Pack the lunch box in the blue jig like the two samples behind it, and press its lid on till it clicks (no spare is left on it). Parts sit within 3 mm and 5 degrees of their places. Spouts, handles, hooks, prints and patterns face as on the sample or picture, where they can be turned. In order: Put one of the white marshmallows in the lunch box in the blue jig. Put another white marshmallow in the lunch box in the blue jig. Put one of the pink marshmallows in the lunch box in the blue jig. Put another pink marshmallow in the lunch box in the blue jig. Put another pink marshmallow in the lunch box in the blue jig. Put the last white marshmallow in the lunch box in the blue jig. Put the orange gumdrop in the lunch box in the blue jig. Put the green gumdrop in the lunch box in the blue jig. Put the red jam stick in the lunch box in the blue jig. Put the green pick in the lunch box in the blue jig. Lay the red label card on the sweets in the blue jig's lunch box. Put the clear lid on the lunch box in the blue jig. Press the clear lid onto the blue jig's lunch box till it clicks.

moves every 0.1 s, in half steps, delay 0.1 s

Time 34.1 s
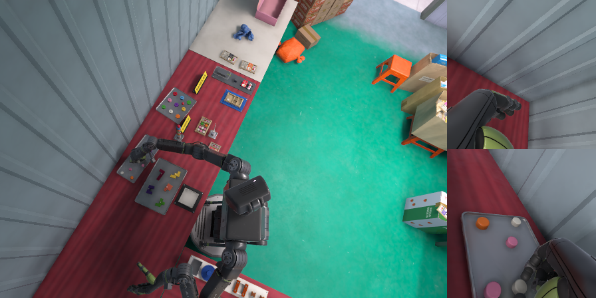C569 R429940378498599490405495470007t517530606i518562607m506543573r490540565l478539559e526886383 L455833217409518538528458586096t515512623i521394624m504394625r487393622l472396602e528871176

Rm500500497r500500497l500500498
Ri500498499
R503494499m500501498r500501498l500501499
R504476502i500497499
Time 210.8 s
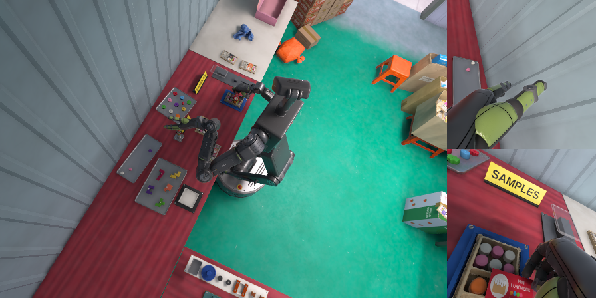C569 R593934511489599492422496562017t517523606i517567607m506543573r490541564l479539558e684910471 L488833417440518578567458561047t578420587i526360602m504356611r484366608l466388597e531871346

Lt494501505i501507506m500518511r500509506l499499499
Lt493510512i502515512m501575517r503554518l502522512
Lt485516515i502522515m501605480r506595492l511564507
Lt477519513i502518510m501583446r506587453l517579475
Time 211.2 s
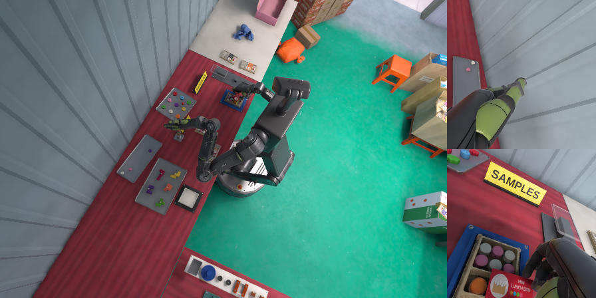C569 R593934511489599492422496562017t517523606i517567607m506543573r490541564l479539558e684910471 L488833417440518578567458561014t556402582i527369610m504377621r484377614l461386594e531871346

Lt481512507i501510505m501536443r504547439l512555454
Lt490505502i501503501l507518457
Lt497502500i500501500l503500481
Lt500503500i500498499m500500498r500500496l501499493
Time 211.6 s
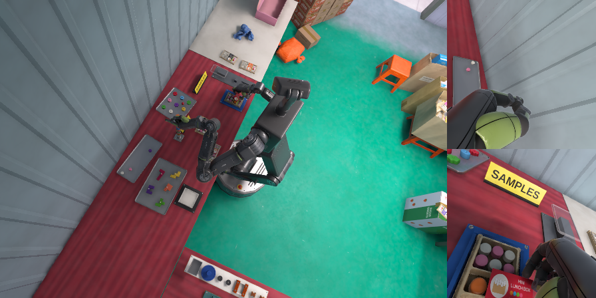C569 R593934511489599492422496562017t517523606i517567607m506543573r490541564l479539558e684910471 L488833417440518578567458561000t534419595i528391623m506460566r490463563l477463561e531871346

L502500502t499501499i500498498
L503508512494504500500t500501499
L508526528488510499500t499501500
L513544547480518497500e501516520
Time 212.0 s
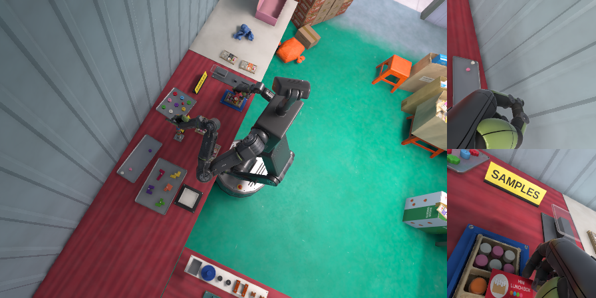C569 R593934511489599492422496562017t517523606i517567607m506543573r490541564l479539558e684910471 L488834418441519578568459561000t533421594i528394624m506460564r490463559l478462554e531871347

L520564565470526498500i501496498e504528530
R502500502 L531582580462536499500e506534534
L546598593456544499500e509538540
L563610602452552501500e511540545
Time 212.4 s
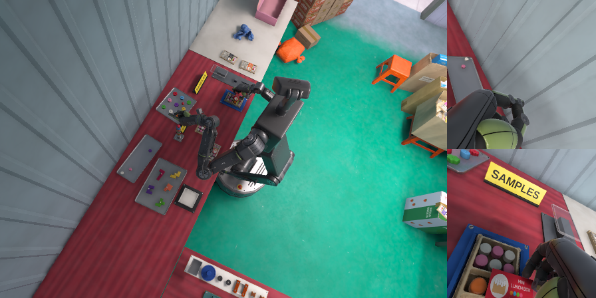C569 R593934511489599492422496562017t517523606i517567607m506543573r490541564l479539558e684909471 L491846429453534582576468556000t533422595i528394624m506460564r490463559l478462554e532877352

L583618607450560503500e515544549
L605620605450566507500e519546551
L627622602453572511500e524546555
L640614591455576515500e528544554
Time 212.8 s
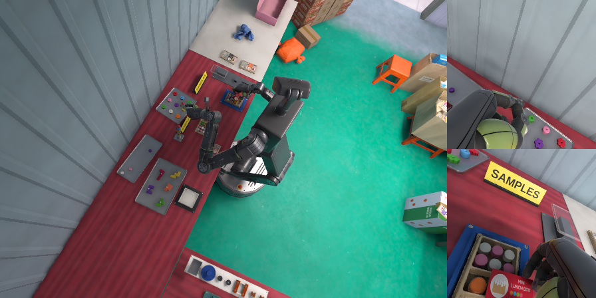C569 R593935511489599492422496562017t517523606i517567607m506543573r490541564l479539558e685909471 L511876454491567574596488523000t532422595i528394624m506460564r490463559l478462554e535886363

L656608578459580517500e534542554
L661594563465580520500e536538552
L662584551471580522500e535536550
L655568536477576522500e535530546
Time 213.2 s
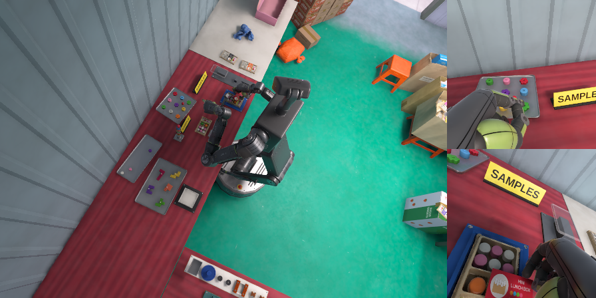C569 R594935511489599492422496562017t517523606i517567608m506543573r490541564l479539558e684909471 L545901471517587547595499468000t532422595i528394624m506460564r490463559l478462554e542895375

L646556522481570521500e535526540
L627542514487562519500e532520534
L609534507493554516500e528518528
L584522500497542514500e519512521
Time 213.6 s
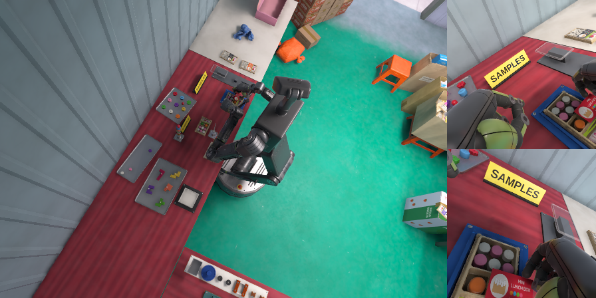C569 R594935512489599492422496562017t517523606i517567607m506543573r490541564l479539558e685909471 L576914476520595523565504424000t532422595i528394624m506460564r490463559l478462554e549901384

L558514498499530510500e515508515
L534506498498518506500
L512502497
hold
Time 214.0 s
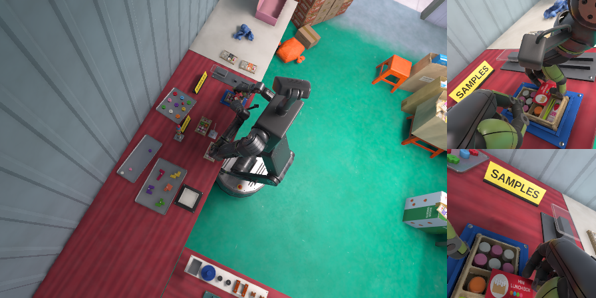C569 R594935511488599492422496562017t517523606i517567607m506543573r490541564l479539558e684910471 L590918476517597516545507411000t532422595i528394624m506460564r490463559l478462554e553903388

hold
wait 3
L500496498
hold
hold
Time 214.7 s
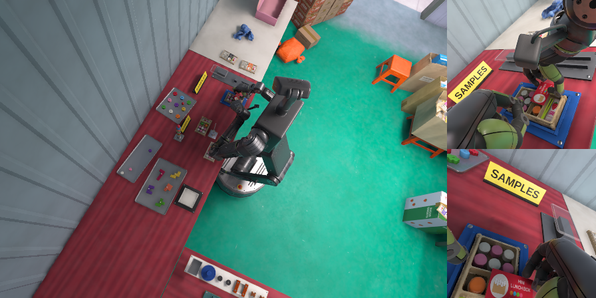C569 R594935511489599492422496562017t517523606i517567607m506543573r490541564l479539558e684910471 L590918476517597516544507411000t532422595i528394624m506460564r490463559l478462554e553903388

hold
L503514510
L507528522
L510538525
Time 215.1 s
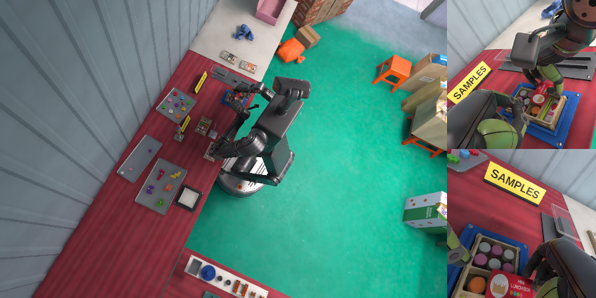C569 R594935511489599492422496562017t517523606i517567607m506543573r490541564l479539558e684909471 L591920477517597516544507411000t532422595i528394624m506460564r490463559l478462554e553903388

L510540525502500498500
L507538520
L505532512
L502518504
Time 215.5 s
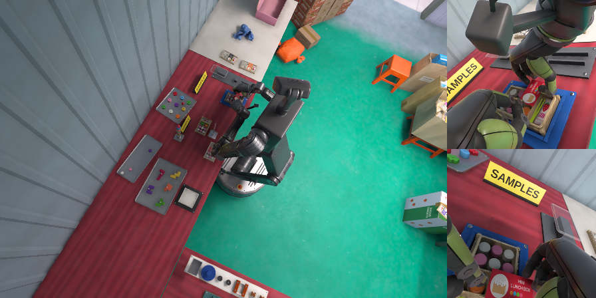C569 R594935512489599492422496562017t517523606i517567607m506543573r490541564l479539558e684910471 L593928482518597516544507411000t532422595i528394624m506460564r490463559l478462554e556905389

hold
hold
L496500500
L494504502
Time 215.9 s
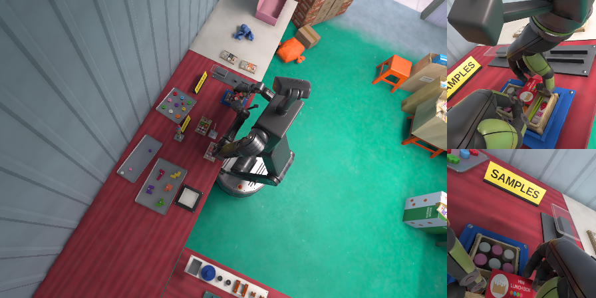C569 R594935511488599492422496562017t517523606i517567608m506543573r490541564l479539558e684910471 L593930483518597516544507411000t532422595i528394624m506460564r490463559l478462554e557906389

L492510503
L494514502
L496512500
L498508500
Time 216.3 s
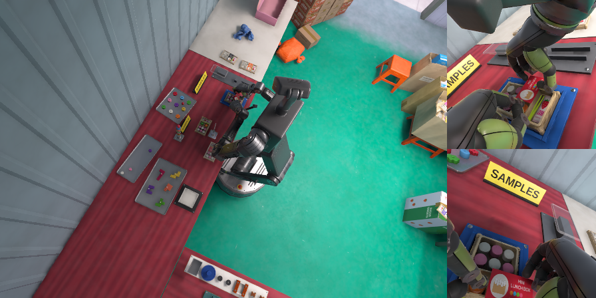C569 R594935511489599492422496562017t517523606i517567607m506543573r490541564l479539558e684910471 L592933484518597516544507411000t532422595i528394624m506460564r490463559l478462554e557906388

hold
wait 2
L502500498
L502502498
L502504498
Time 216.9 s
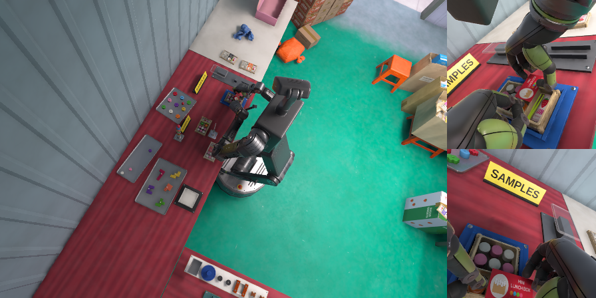C569 R594935511488599492422496562017t517523606i517567607m506543573r490541564l479539558e684910471 L591934484518597516544507411000t532422595i528394624m506460564r490463559l478462554e557906388

hold
L498502498
hold
L496500498i500496497
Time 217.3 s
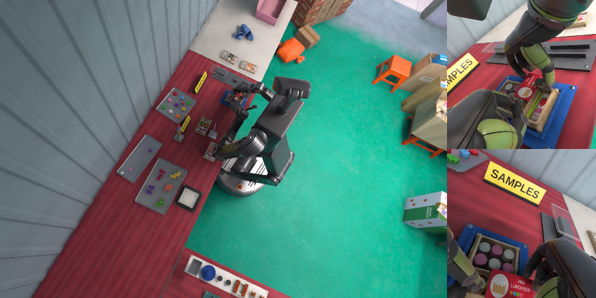C569 R594935511488599492422496562017t517523606i517567607m506543573r490541564l479539558e684910471 L592934484518597517544507411000t532422595i528394624m506460564r490463559l478462554e558906388

Li500495497
L496498498i500495496
hold
L498492498i501496496
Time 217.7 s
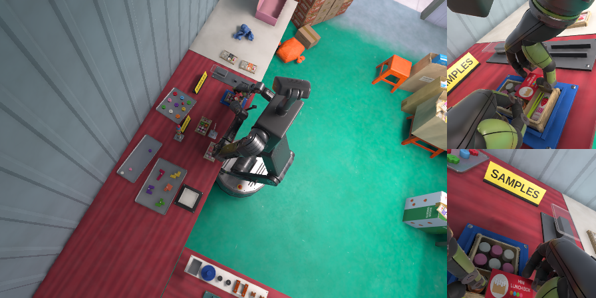C569 R594935511488599492422496562017t517523606i517567607m506543573r490541564l479539558e684910471 L591934484518597517544507411000t532422595i528391623m506460564r490463559l478462554e557906387

L498486496i500499499
L498480494i500501501e490492503
L495480488e488492499
L491482481
